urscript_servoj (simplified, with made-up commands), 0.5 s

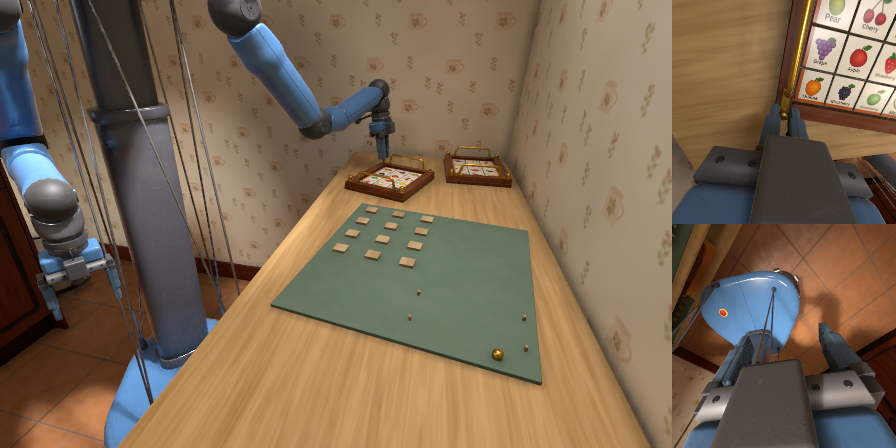R joints -4 -47 136 0 -90 4, 159 -210 755, 0 0 -100, 0 -100 0, 94. L joints 99 34 74 10 -107 -79, 32 766 857, 16 4 -99, 29 -96 0, 15. Torso joints 630. Base. Camera 945 -206 1233, -69 57 -44, 63 77 0
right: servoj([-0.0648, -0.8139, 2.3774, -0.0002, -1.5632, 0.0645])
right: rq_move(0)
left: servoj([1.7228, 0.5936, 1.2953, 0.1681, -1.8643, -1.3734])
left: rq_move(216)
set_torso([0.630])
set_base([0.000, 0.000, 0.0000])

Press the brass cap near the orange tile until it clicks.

left: servoj([1.7221, 0.5864, 1.2829, 0.1673, -1.8440, -1.3765])
left: rq_move(188)
set_base([0.000, 0.000, -0.0001])
